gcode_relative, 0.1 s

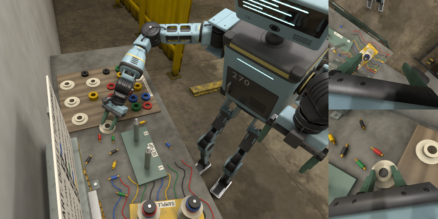R 637 -383 847, 58 9 -81, 28 -95 10, 42. L 506 268 1259, 0 0 -100, 0 100 0, 110. Base. Camera 985 259 1755, -51 -44 -74, -72 69 9

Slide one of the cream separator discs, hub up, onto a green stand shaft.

T1 G91 G1 X-1.2 Y4.2 Z10.1 A1.4 B-0.5 C0.0 S32.1
